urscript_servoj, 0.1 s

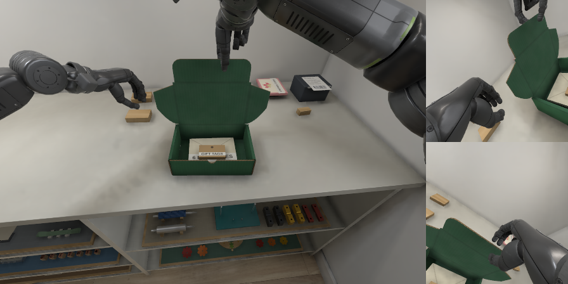R joints 116 16 -77 79 61 -87 59, 627 -27 1092, 18 0 -98, 98 1 18, 25, tips 15 27 125, 24 67 125, 6 67 126, -10 40 66, -21 39 60. L joints 100 57 -82 93 91 -41 8, 630 217 974, 24 -28 -93, -82 45 -35, 12, tips 15 -31 124, 21 -58 125, 4 -59 125, -12 -60 122, -28 -104 102. Torso joints 191. Base. Head 0 36. Camera 158 1 1276, 71 0 -71, 0 -100 0
servoj([2.0173, 0.2872, -1.3475, 1.3817, 1.0650, -1.5218, 1.0367]) # right
rq_move(188) # right
set_thumb([0.015, 0.027, 0.125]) # right
set_index([0.024, 0.067, 0.125]) # right
set_middle([0.006, 0.067, 0.126]) # right
set_ring([-0.010, 0.040, 0.066]) # right
set_little([-0.021, 0.039, 0.060]) # right
servoj([1.7472, 0.9973, -1.4302, 1.6159, 1.5945, -0.7213, 0.1456]) # left
rq_move(223) # left
set_thumb([0.015, -0.031, 0.124]) # left
set_index([0.021, -0.058, 0.125]) # left
set_middle([0.004, -0.059, 0.125]) # left
set_ring([-0.012, -0.060, 0.122]) # left
set_little([-0.028, -0.104, 0.102]) # left
set_torso([0.191])
set_base([0.000, 0.000, 0.0000])
set_head([-0.0012, 0.6298])

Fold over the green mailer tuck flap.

servoj([2.0189, 0.2912, -1.3512, 1.3936, 1.0654, -1.5219, 1.0460]) # right
set_index([0.024, 0.066, 0.125]) # right
set_middle([0.006, 0.066, 0.126]) # right
set_little([-0.020, 0.039, 0.060]) # right
servoj([1.7376, 0.9870, -1.4171, 1.5897, 1.6247, -0.7021, 0.0983]) # left
rq_move(231) # left
set_thumb([0.015, -0.035, 0.124]) # left
set_index([0.022, -0.058, 0.125]) # left
set_little([-0.028, -0.097, 0.106]) # left
set_torso([0.189])
set_base([0.000, 0.000, 0.0001])
set_head([0.0007, 0.6291])
